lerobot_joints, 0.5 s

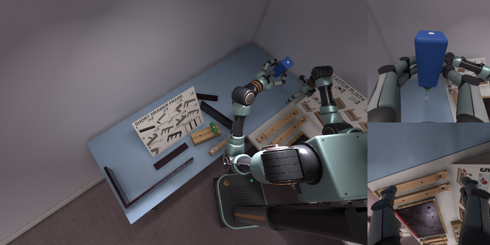R joints 26 0 82 -2 -110 74, 541 -245 187, -4 -3 -100, 27 -96 2, 126, tips 0 -75 145, 12 73 147, -12 74 147. L joints 9 7 131 69 -66 45, 502 56 540, 53 -85 0, -83 -52 -20, 35, tips 0 26 145, 12 -26 146, -12 -26 146. Torso joints 932. Base. Camera -8 544 1195, 41 -5 -91, -10 -99 1
{"right_j1.pos": 25.8, "right_j2.pos": 0.1, "right_j3.pos": 81.9, "right_j4.pos": -1.5, "right_j5.pos": -109.5, "right_j6.pos": 73.7, "right_grip.pos": 100, "right_thumb_x.pos": 0.0, "right_thumb_y.pos": -75.3, "right_thumb_z.pos": 145.3, "right_index_x.pos": 11.5, "right_index_y.pos": 73.5, "right_index_z.pos": 146.9, "right_middle_x.pos": -11.5, "right_middle_y.pos": 73.9, "right_middle_z.pos": 146.8, "left_j1.pos": 8.8, "left_j2.pos": 7.3, "left_j3.pos": 131.2, "left_j4.pos": 69.1, "left_j5.pos": -65.7, "left_j6.pos": 45.1, "left_grip.pos": 28, "left_thumb_x.pos": 0.0, "left_thumb_y.pos": 26.5, "left_thumb_z.pos": 144.8, "left_index_x.pos": 11.5, "left_index_y.pos": -25.7, "left_index_z.pos": 146.0, "left_middle_x.pos": -11.5, "left_middle_y.pos": -25.7, "left_middle_z.pos": 146.2, "t1.pos": 931.6, "forward.pos": 0.0, "left.pos": 0.0, "turn_left.pos": 0.0}

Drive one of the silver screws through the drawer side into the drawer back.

{"right_j1.pos": 25.6, "right_j2.pos": -0.3, "right_j3.pos": 82.3, "right_j4.pos": -2.1, "right_j5.pos": -109.7, "right_j6.pos": 73.7, "right_grip.pos": 100, "right_thumb_x.pos": 0.0, "right_thumb_y.pos": -74.9, "right_thumb_z.pos": 145.1, "right_index_x.pos": 11.5, "right_index_y.pos": 73.9, "right_index_z.pos": 146.8, "right_middle_x.pos": -11.5, "right_middle_y.pos": 74.3, "right_middle_z.pos": 146.6, "left_j1.pos": 8.5, "left_j2.pos": 8.8, "left_j3.pos": 131.4, "left_j4.pos": 70.3, "left_j5.pos": -64.4, "left_j6.pos": 45.1, "left_grip.pos": 16, "left_thumb_x.pos": 0.0, "left_thumb_y.pos": -11.0, "left_thumb_z.pos": 127.5, "left_index_x.pos": 11.5, "left_index_y.pos": 7.7, "left_index_z.pos": 131.2, "left_middle_x.pos": -11.5, "left_middle_y.pos": 7.8, "left_middle_z.pos": 131.3, "t1.pos": 931.7, "forward.pos": -6.5, "left.pos": 53.1, "turn_left.pos": 4.9}
